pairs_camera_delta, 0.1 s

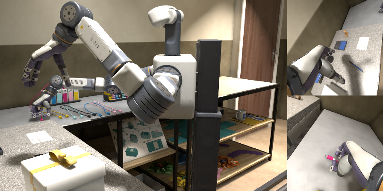R -560 127 1471, 13 99 -7, -91 9 -41, 10, tips 17 29 106, 18 65 108, 6 43 74, -10 40 66, -22 39 60. L -290 -39 829, 0 98 22, 99 2 -11, 96, tips 15 12 123, 21 -106 124, 4 -106 125, -13 -107 122, -28 -104 102. Base. Camera 458, 0 -98 -22

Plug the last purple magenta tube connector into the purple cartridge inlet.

R: position x=+0 y=+13 z=+2 rotation rx=+0.1 ry=-0.8 rz=-0.1 grip=-1 thumb thumb_x=+0 thumb_y=-1 thumb_z=+1 index index_x=+0 index_y=+0 index_z=+0 middle middle_x=+0 middle_y=+0 middle_z=+0 ring ring_x=+0 ring_y=+0 ring_z=+0 little little_x=+0 little_y=+0 little_z=+0 | L: position x=+0 y=+0 z=+0 | base forward=+0 left=+0 turn_left=+0.0
